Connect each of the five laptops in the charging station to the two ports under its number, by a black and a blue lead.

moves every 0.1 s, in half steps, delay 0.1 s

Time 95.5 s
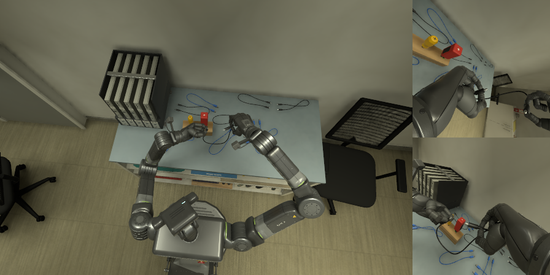C569 R528730350471593521473471592000t518536606i519551608m506546563r490542556l478542551e600725267 L503751353599500487489442419000t516465606i519445607m507455563r490457556l478458551e419805318

L497496496
hold
B500501500
B499505499
B497512498
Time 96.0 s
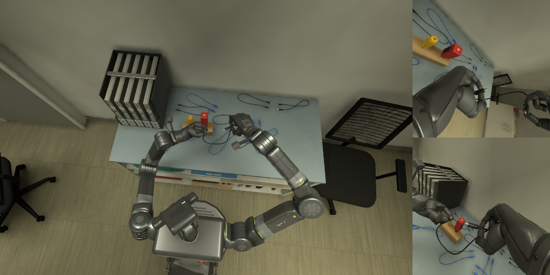C569 R528730350471593521473471592000t518536606i519551608m506546563r490542556l478542551e599726267 L503751353599500487489442419000t516465606i519445607m507455563r490457556l478458551e419805318

B496519496
B495526495
B494532494
B492538493
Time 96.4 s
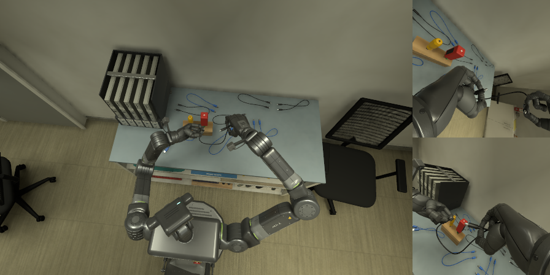C569 R519730349471593521474471592000t518536606i519551608m506546563r490542556l478542551e590725265 L494751352599500486488442419000t516465606i519445607m507455563r490457556l478458551e410805318

B491543492
B491548491
B490553491
B489557490
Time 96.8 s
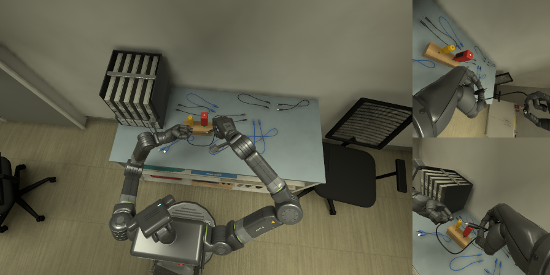C569 R503730346471593522476471593000t518536606i519551608m506546563r490542556l478542551e571725260 L477751349599500483486442420000t516465606i519445607m507455563r490457556l478458551e392805318

B488562489
B487566488
B486568487
B486570487
